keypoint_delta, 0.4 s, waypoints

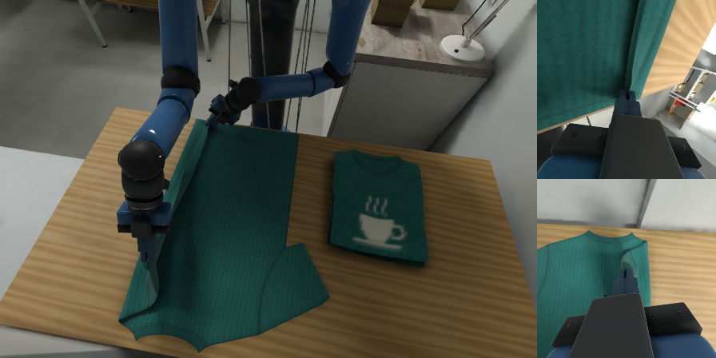R -243 621 168, -10 82 -56, -99 -15 -3, 3. L -181 762 675, -64 76 10, -76 -64 11, 4. Base. Camera 787, 3 86 51, 100 -3 0

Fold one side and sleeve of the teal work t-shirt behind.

R537518495486502503495500500 L500500500504503500497497501 B500500500
